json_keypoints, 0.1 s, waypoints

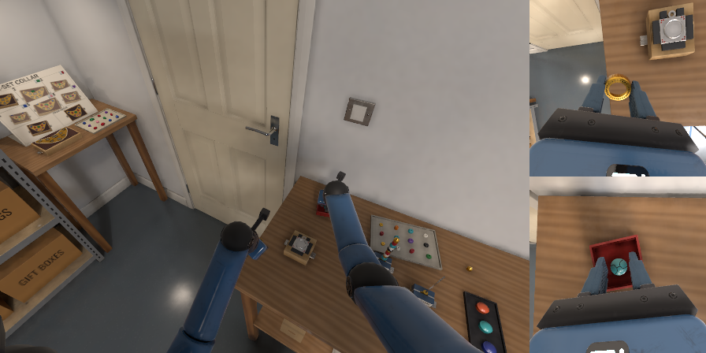R 763 -171 32, 50 -9 -86, -16 -99 1, 39. L 516 83 93, 45 -13 -88, -60 -78 -19, 42. Base. Camera 112 10 802, 71 9 -70, 12 -99 0
{"right": {"points": [703.4, -161.0, 135.9, 768.0, -142.4, 32.3, 758.8, -200.2, 32.7]}, "left": {"points": [461.9, 98.5, 199.7, 496.9, 58.6, 87.7, 534.1, 106.7, 99.3]}, "base": [0.0, 0.0, 0.000]}

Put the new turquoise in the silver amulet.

{"right": {"points": [702.3, -162.0, 152.8, 767.4, -141.4, 49.3, 757.6, -203.2, 49.7]}, "left": {"points": [461.9, 98.5, 199.6, 500.0, 62.6, 88.5, 531.2, 102.9, 98.3]}, "base": [0.2, 0.3, 0.000]}
